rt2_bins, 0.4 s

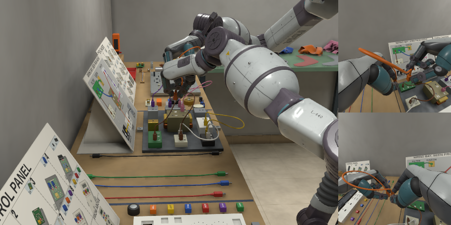R 565 -83 263, -2 71 -71, 100 4 1, 0, tips 22 44 153, 24 72 156, 9 55 83. L 583 -26 228, 3 -51 -86, -100 5 -7, 0, tips 21 -45 152, 24 -72 155, 9 -56 78. Base. Camera 658 1147 582, -4 -94 -34, -100 5 0

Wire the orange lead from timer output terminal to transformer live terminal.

0 98 78 104 128 129 115 255 128 128 128 128 128 128 128 128 128 117 67 127 128 130 73 255 129 127 128 128 128 128 128 128 128 128 128 128
